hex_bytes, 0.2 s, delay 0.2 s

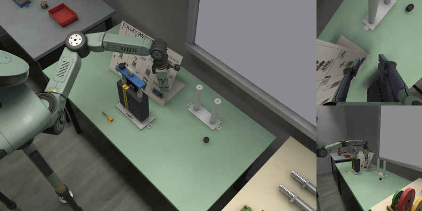R 22 1241 987, 12 99 -2, -11 -1 -99, 49. Base. Camera 1418, -1 82 57, 100 1 0

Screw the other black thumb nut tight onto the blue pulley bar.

80D8288138027C27BA980800800800
